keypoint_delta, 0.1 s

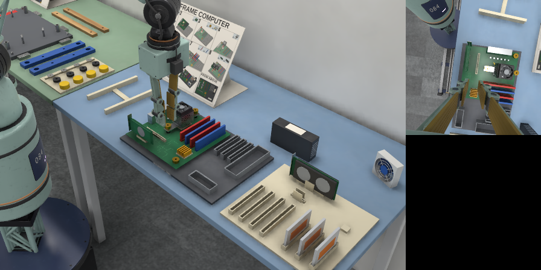R -105 820 1162, -1 100 1, 70 0 71, 30. Base. Camera 1744, 0 61 79, 100 -1 0

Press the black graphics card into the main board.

R550502480502500497502500497 B500500500
